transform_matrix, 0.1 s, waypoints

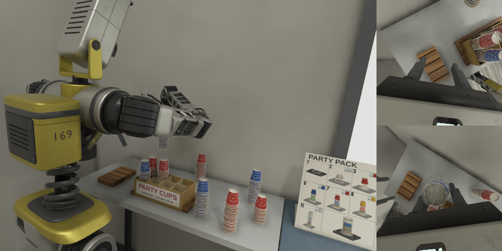R 543 72 272, 26 31 -91, 77 -64 0, 48. L 417 228 198, 34 -23 -91, -57 -82 0, 63. Base. Camera -374 -617 555, 84 50 -22, 52 -85 7
right matrix: 0.584 0.770 0.259 0.543 0.703 -0.638 0.314 0.072 0.407 -0.002 -0.913 0.272; gripper: 0.048
left matrix: 0.749 -0.571 0.337 0.417 -0.520 -0.821 -0.235 0.228 0.411 0.001 -0.912 0.198; gripper: 0.063
base: 0.000 0.000 0.000

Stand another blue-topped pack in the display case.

right matrix: 0.582 0.773 0.254 0.487 0.707 -0.635 0.311 0.039 0.402 -0.002 -0.916 0.300; gripper: 0.044
left matrix: 0.753 -0.569 0.329 0.416 -0.520 -0.822 -0.231 0.227 0.402 0.003 -0.916 0.198
